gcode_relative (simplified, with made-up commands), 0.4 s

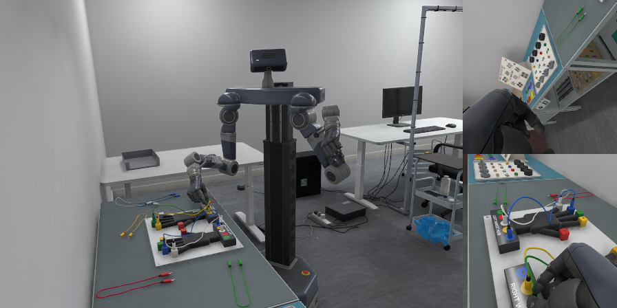R 444 -124 840, -9 51 -86, 98 19 0, 0, tips 16 37 124, 16 55 125, 7 43 72, -10 40 65, -21 39 58. L 319 448 1075, 20 61 -77, -95 31 0, 12, tips 15 -28 124, 15 -66 125, 7 -44 74, -10 -40 66, -22 -39 59. Base. Camera 1618 767 1451, -82 -52 -25, -53 85 -4

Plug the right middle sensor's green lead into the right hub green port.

T1 G91 G1 X-0.4 Y-1.1 Z-10.4 A-0.5 B0.4 C0.3 S0.2
T1 M100 (thumb) -0.2 1.0 -0.1
T1 M100 (middle) 0.0 -0.1 -1.0
T1 M100 (ring) 0.0 0.5 -0.9
T1 M100 (little) -0.1 0.0 -1.0
T2 G91 G1 X-0.3 Y0.1 Z0.1 A0.0 B0.0 C0.0 S12.0
